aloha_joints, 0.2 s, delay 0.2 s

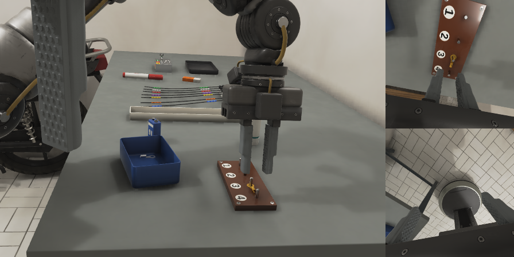R joints 160 -13 -138 76 -25 80 -161, 456 32 238, 0 0 -100, 0 -100 0, 110. L joints -10 130 9 111 -56 38 81, 429 475 57, 12 -16 -98, 78 62 0, 24. Torso joints 446. Camera 604 -27 308, -47 81 -36, 85 52 7
[-0.176, 2.266, 0.161, 1.935, -0.986, 0.657, 1.413, 0.22, 2.795, -0.225, -2.400, 1.325, -0.443, 1.395, -2.812, 1.00, 0.446]

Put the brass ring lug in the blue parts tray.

[-0.176, 2.257, 0.158, 1.938, -0.983, 0.650, 1.411, 0.22, 2.795, -0.225, -2.400, 1.325, -0.443, 1.396, -2.812, 1.00, 0.446]
